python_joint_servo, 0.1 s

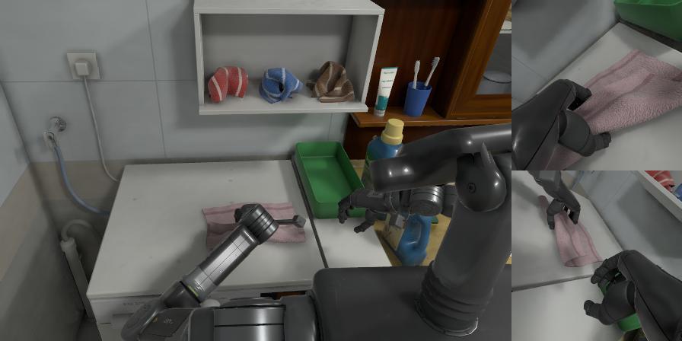R joints 77 48 -83 114 58 -41 26, 480 -67 93, 16 19 -97, 65 72 25, 29, tips 15 25 124, 21 68 125, 4 69 125, -13 69 122, -27 71 109. L joints 35 35 -41 113 11 -79 51, 525 182 22, 22 2 -98, -97 -7 -22, 33, tips 16 -20 124, 21 -68 125, 4 -69 125, -13 -73 122, -28 -65 110. Torso joints 293. Base. Camera -252 249 786, 81 -7 -58, -6 -100 3
right.servo_j([1.340, 0.845, -1.453, 1.993, 1.020, -0.721, 0.458])
right.gripper.move(0.029)
right.move_thumb(0.015, 0.025, 0.124)
right.move_index(0.021, 0.068, 0.125)
right.move_middle(0.004, 0.069, 0.125)
right.move_ring(-0.013, 0.069, 0.122)
right.move_little(-0.027, 0.071, 0.109)
left.servo_j([0.607, 0.606, -0.719, 1.969, 0.188, -1.378, 0.883])
left.gripper.move(0.033)
left.move_thumb(0.016, -0.020, 0.124)
left.move_index(0.021, -0.068, 0.125)
left.move_middle(0.004, -0.069, 0.125)
left.move_ring(-0.013, -0.073, 0.122)
left.move_little(-0.028, -0.065, 0.110)
torso.move(0.293)
base.move(0.000, 0.000, 0.000)

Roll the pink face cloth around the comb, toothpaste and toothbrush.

right.move_little(-0.028, 0.071, 0.109)
left.servo_j([0.612, 0.603, -0.718, 1.960, 0.198, -1.380, 0.879])
left.gripper.move(0.075)
left.move_thumb(0.015, 0.005, 0.125)
left.move_index(0.021, -0.095, 0.126)
left.move_middle(0.004, -0.096, 0.126)
left.move_ring(-0.013, -0.096, 0.122)
left.move_little(-0.028, -0.094, 0.108)
